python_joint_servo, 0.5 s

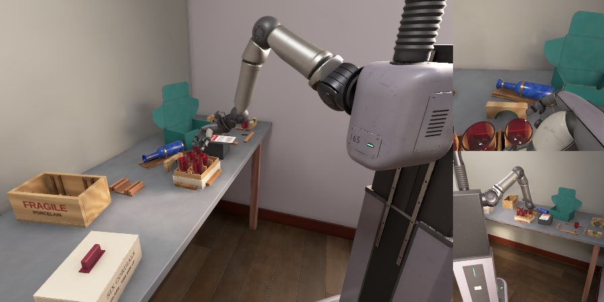R joints 143 44 -43 110 -40 41 69, 406 -502 98, 62 25 -75, 37 -93 0, 35, tips 12 6 105, 13 72 105, 5 37 62, -8 33 55. Torso joints 765. Base. Camera 560 419 468, -26 -88 -39, -96 28 0
arm.servo_j([2.498, 0.763, -0.756, 1.920, -0.698, 0.722, 1.196])
arm.gripper.move(0.035)
arm.move_thumb(0.012, 0.006, 0.105)
arm.move_index(0.013, 0.072, 0.105)
arm.move_middle(0.005, 0.037, 0.062)
arm.move_ring(-0.008, 0.033, 0.055)
torso.move(0.765)
base.move(0.000, 0.000, 0.000)

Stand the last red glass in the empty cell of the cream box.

arm.servo_j([2.631, 0.758, -1.015, 1.924, -0.651, 0.691, 1.330])
arm.move_thumb(0.012, 0.006, 0.104)
arm.move_ring(-0.008, 0.033, 0.056)
